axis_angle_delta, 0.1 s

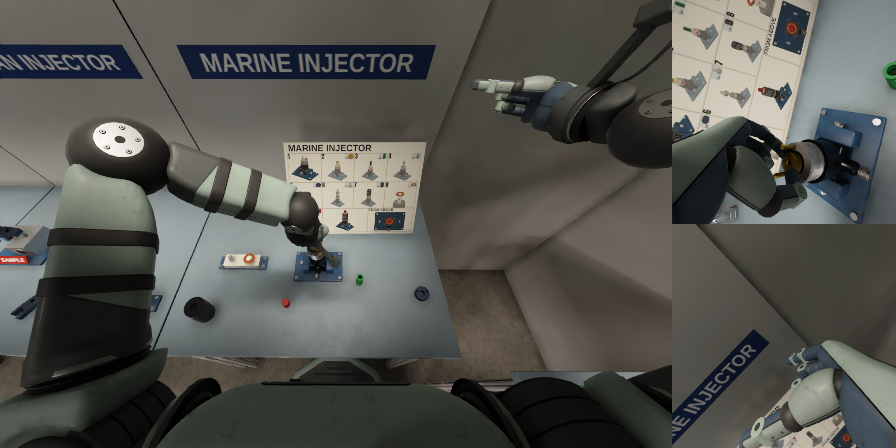R 502 -231 512, 63 77 -13, 70 -63 -34, 61, tips 13 -11 103, 13 89 104, 5 37 62, -9 34 56. L 444 58 114, -10 25 -96, -90 39 20, 8, tips 14 -24 90, 15 -52 92, 6 -37 56, -8 -35 49. Base. Head 0 54. Camera 127 -2 677, 58 0 -82, 0 -100 0

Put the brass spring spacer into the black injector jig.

right position: 0.0 0.0 0.0; rotation: -0.62 -0.78 0.02 0.1; gripper: 6.1; thumb: 0.0 0.0 0.0; index: 0.0 0.0 0.0; middle: 0.0 0.0 0.0; ring: 0.0 0.0 0.0
left position: 0.0 -0.1 0.0; rotation: -0.45 -0.89 -0.03 0.5; gripper: 0.5; thumb: 0.0 -0.1 -0.1; index: 0.1 0.3 -0.1; middle: 0.0 0.0 0.0; ring: 0.0 0.0 0.0
base: 0.0 0.0 0.0
